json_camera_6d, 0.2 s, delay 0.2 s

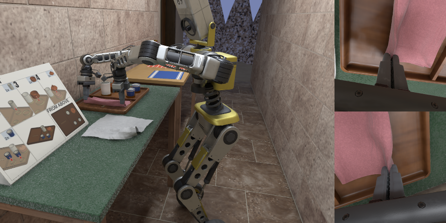R -457 -77 1321, -7 99 15, -20 13 -97, 2. L -243 -54 1273, 0 89 46, 22 -45 86, 2. Base. Camera 480, 1 -92 -38
{"right": {"position": [-0.457, -0.077, 1.321], "rotation": [0.977, 0.095, -0.192, -0.203, 0.132, -0.970], "gripper": 0.002}, "left": {"position": [-0.243, -0.054, 1.273], "rotation": [-0.976, -0.098, 0.196, 0.219, -0.451, 0.865], "gripper": 0.002}, "base": [0.000, 0.000, 0.000]}

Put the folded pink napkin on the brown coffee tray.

{"right": {"position": [-0.463, -0.055, 1.299], "rotation": [0.977, 0.101, -0.189, -0.198, 0.088, -0.976], "gripper": 0.004}, "left": {"position": [-0.251, -0.031, 1.253], "rotation": [-0.975, -0.100, 0.196, 0.219, -0.368, 0.904], "gripper": 0.001}, "base": [0.000, 0.000, 0.000]}
